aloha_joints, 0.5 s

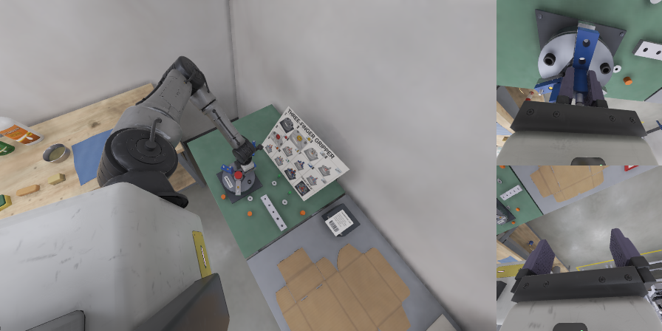R joints 13 122 6 122 127 -89 30, 318 -408 697, 0 0 -100, 0 -100 0, 94. L joints 46 70 -103 114 45 -51 73, 279 376 142, 1 0 -100, 18 -98 0, 19. Torso joints 652. Base. Head 70 66. Camera 180 56 918, 14 38 -91, 94 -34 0
[0.805, 1.228, -1.799, 1.995, 0.789, -0.883, 1.272, 0.21, 0.231, 2.134, 0.105, 2.135, 2.224, -1.558, 0.523, 1.00, 0.652, 0.000, 0.000, 0.000, 1.222, 1.151]

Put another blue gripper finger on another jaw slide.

[0.776, 1.193, -1.799, 1.941, 0.771, -0.853, 1.280, 0.08, 0.231, 2.134, 0.105, 2.135, 2.224, -1.558, 0.523, 1.00, 0.652, 0.000, 0.000, 0.000, 1.221, 1.151]
